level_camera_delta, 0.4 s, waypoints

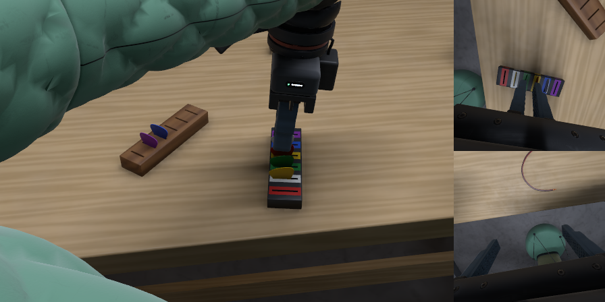R 374 245 469, 0 100 0, 98 0 19, 110. L 54 404 530, -9 100 1, 10 0 100, 13. Camera 463, -2 63 78, 100 3 0

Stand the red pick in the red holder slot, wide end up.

R499501501 L501510516499500492500
